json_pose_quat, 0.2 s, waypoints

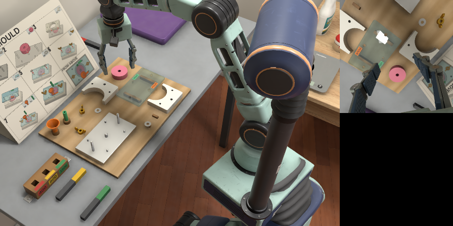R 545 102 130, -1 0 -100, 42 91 0, 81. Base. Camera -338 754 1124, 46 -47 -75, -71 -71 1
{"arm": {"position": [0.545, 0.102, 0.130], "rotation": [0.004, -0.216, -0.976, -0.002], "gripper": 0.081}, "base": [0.000, 0.000, 0.000]}

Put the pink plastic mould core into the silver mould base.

{"arm": {"position": [0.579, 0.074, 0.096], "rotation": [0.000, -0.245, -0.969, 0.000], "gripper": 0.074}}
